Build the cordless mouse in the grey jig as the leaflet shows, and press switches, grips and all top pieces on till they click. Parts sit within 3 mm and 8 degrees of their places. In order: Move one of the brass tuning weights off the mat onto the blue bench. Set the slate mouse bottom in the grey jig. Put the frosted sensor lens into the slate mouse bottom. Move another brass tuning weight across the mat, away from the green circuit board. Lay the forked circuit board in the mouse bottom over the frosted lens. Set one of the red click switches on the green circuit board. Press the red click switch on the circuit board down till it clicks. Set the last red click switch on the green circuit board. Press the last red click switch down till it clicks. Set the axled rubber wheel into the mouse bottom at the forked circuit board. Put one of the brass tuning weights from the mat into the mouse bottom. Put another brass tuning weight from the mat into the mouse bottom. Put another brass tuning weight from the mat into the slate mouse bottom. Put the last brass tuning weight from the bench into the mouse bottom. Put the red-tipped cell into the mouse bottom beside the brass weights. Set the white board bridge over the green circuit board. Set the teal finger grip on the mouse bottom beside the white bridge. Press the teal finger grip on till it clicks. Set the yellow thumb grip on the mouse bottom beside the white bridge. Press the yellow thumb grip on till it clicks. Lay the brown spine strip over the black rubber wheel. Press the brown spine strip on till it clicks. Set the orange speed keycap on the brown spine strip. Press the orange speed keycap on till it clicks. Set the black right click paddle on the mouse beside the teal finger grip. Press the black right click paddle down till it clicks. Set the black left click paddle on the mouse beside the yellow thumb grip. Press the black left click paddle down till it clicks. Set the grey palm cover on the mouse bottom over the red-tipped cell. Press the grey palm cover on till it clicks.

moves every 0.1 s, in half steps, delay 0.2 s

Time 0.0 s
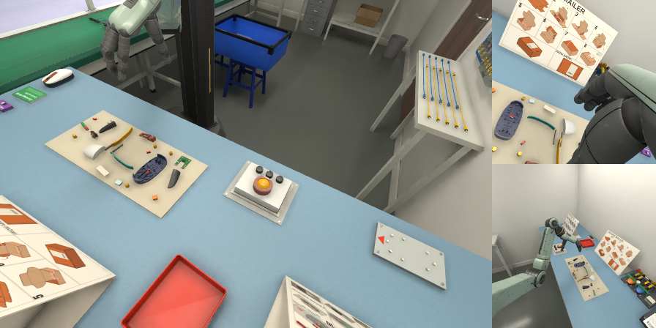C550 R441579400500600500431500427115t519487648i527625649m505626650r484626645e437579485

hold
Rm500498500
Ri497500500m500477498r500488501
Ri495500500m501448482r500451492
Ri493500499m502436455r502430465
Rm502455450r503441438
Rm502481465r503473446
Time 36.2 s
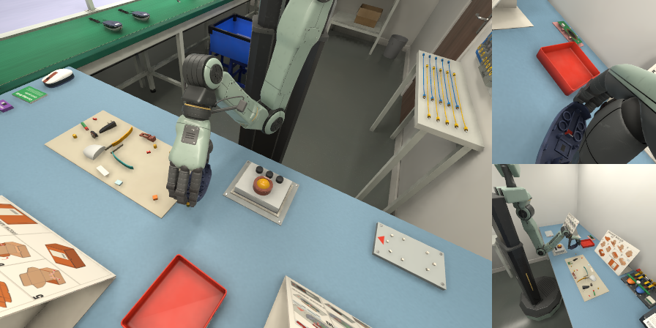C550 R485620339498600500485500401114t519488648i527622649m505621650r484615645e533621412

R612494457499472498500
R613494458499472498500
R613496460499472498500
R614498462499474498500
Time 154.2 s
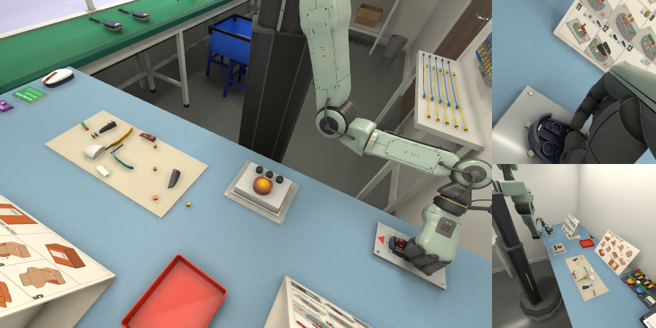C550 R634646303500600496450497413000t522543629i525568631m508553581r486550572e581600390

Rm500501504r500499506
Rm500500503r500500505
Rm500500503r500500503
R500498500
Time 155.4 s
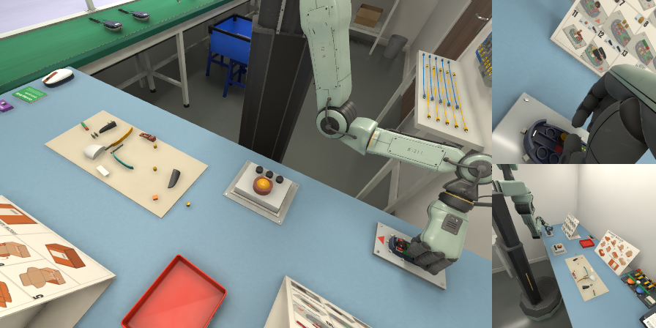C550 R634642303501600496450497413003t522540629i524572631m508553589r487549579e581600390

hold
hold
R485478495500504500500t500498500i500502500
R466458490500506500500
R435452482500512500500
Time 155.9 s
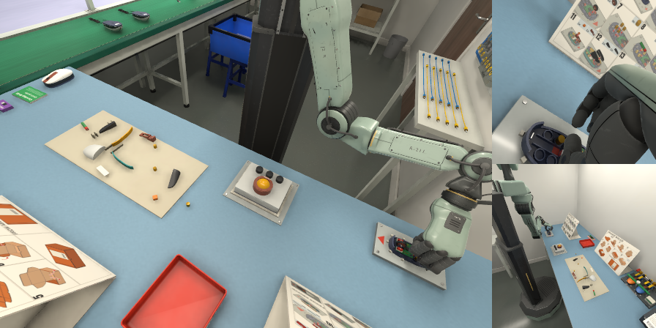C550 R634639303501600496450497413003t522540629i524572631m508553589r487549579e581600390

R405456477502518499500
R389464474502520499500
R384472478501522502500
R383478485501522502500
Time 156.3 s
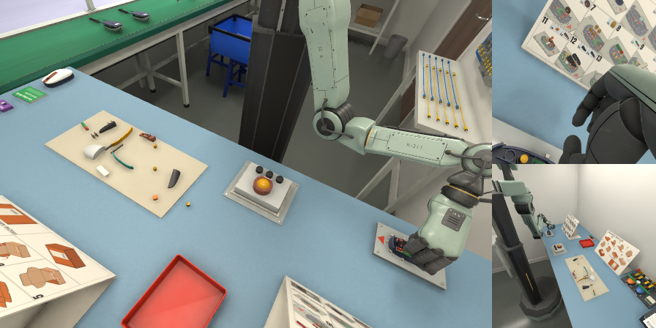C550 R620630299501600496442497418006t522538629i524574631m508553590r487549579e577601388

R382480488501522502500
R379486493501522502500
R379488498501522502500
R379490502501522502500
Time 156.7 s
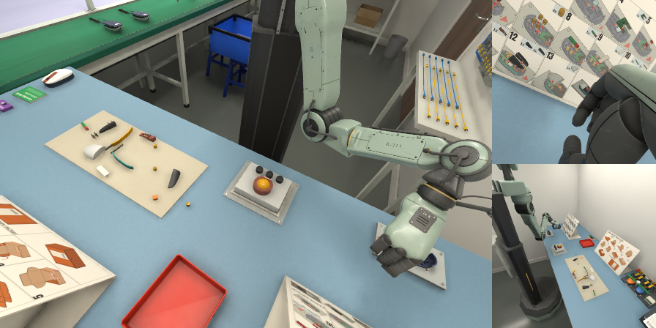C550 R598625296501600497431498427006t522538629i524574631m508553590r487549579e568603387

R380490506501522502500
R382492511501522502500
R382494518501522502500
R381496520501522502500
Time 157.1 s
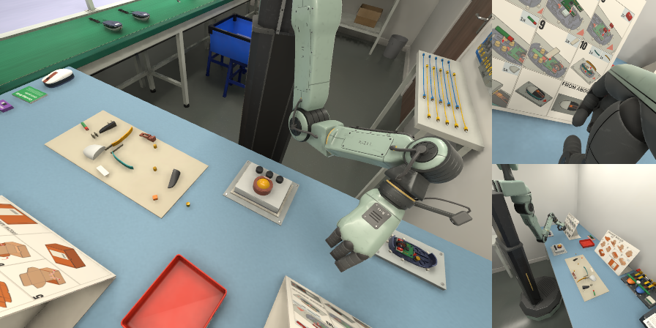C550 R568622296501600497419499441006t522538629i524574631m508553590r487549579e559606388

R381496525501522502500
R383496530501522502500
R385500536503522501500
R389500539501522502500
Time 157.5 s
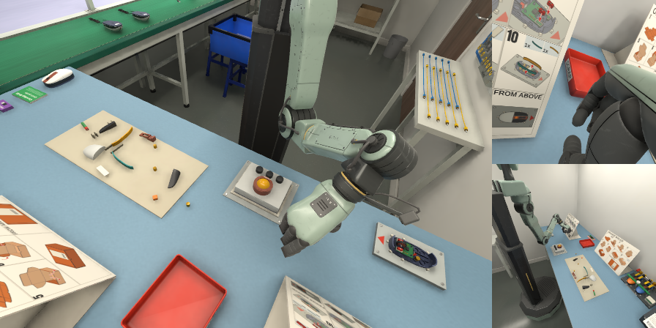C550 R541621300500600498410499455006t522538629i524574631m508553590r487549579e551607391

R388502543501522502500
R390504547501524502500
R391502551501524502500
R395504556501522502500
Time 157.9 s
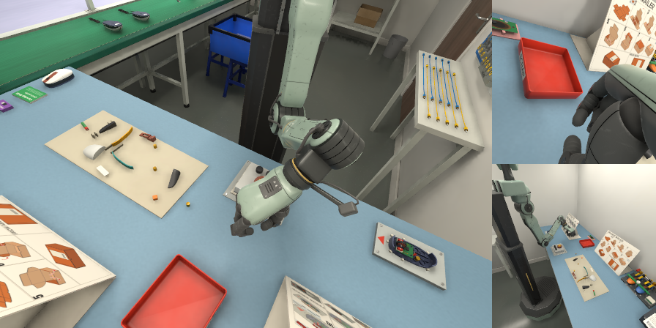C550 R516621309501600498404500471006t522538629i524574631m508553590r487549579e544609396

R397506560501522502500
R399508565501524504500
R402510568503524503500
R405512571503524501500
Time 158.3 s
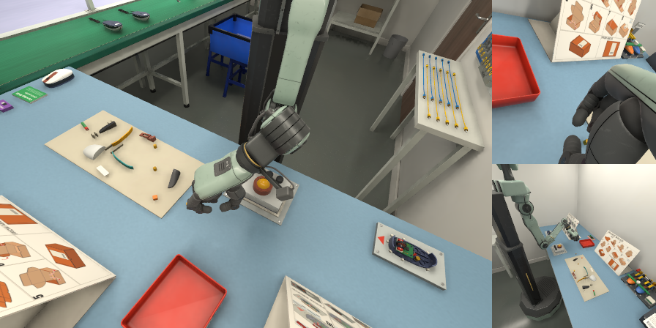C550 R492621321501600498401501488006t522538629i524574631m508553590r487549579e539610400

R407514575501524502500
R411516580501524502500
R415520585501524502500
R419524585501524502500
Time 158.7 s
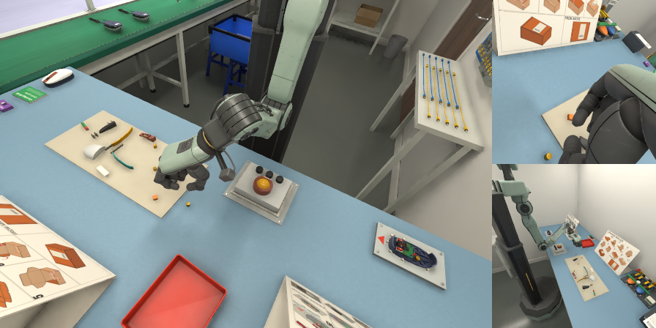C550 R474623335501600499400501504006t522538629i524574631m508553590r487549579e536611405

R424530587503524501500
R431542587503524501500
R439552581501522504500
R459552559501516504500
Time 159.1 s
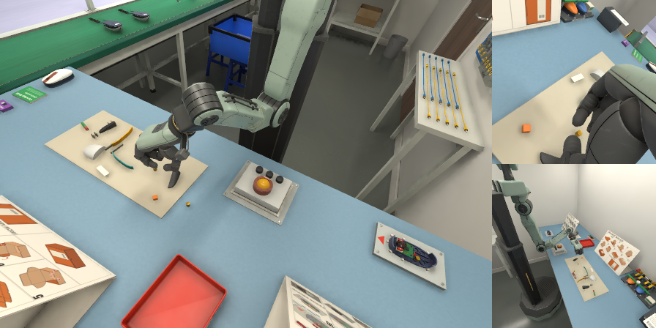C550 R455628353501600499402501522006t522538629i524574631m508553590r487549579e534611410

R479546530501510502500
R494528511
R499510503
hold
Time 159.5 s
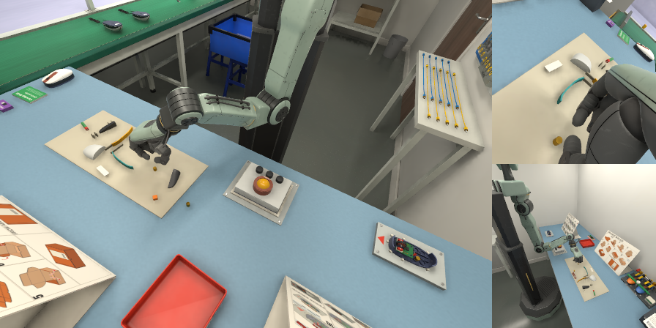C550 R444639369501600499407501536006t522538629i524574631m508553590r487549579e535612414

hold
R497518499
R497532499
R498532501
